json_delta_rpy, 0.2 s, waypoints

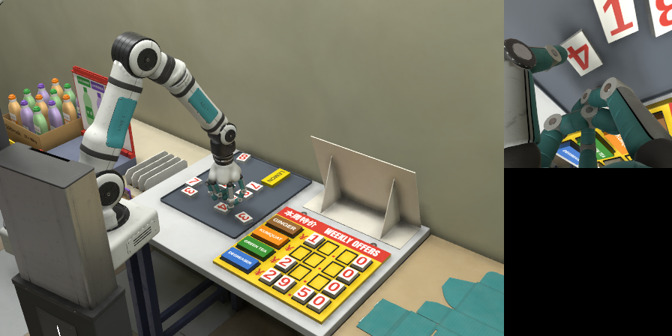R 468 -127 55, -1 -1 -100, -8 -100 1, 52, tips 0 -49 146, -14 4 118, 15 22 147, -15 21 147, 20 7 91. Base. Camera -870 -1069 1173, 72 45 -52, 51 -86 -4

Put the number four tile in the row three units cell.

{"arm": {"position": {"x": 7.2, "y": 11.9, "z": -11.0}, "rotation": {"roll": 0.3, "pitch": -0.4, "yaw": -2.6}, "thumb": {"thumb_x": 0.0, "thumb_y": 0.5, "thumb_z": 0.4}, "index": {"index_x": -2.9, "index_y": 1.6, "index_z": -4.3}, "middle": {"middle_x": -0.2, "middle_y": 0.1, "middle_z": 0.0}, "ring": {"ring_x": 0.2, "ring_y": 0.2, "ring_z": 0.1}, "little": {"little_x": -0.1, "little_y": -0.6, "little_z": 2.0}}, "base": {"forward": 0.1, "left": 0.0, "turn_left": 0.0}}
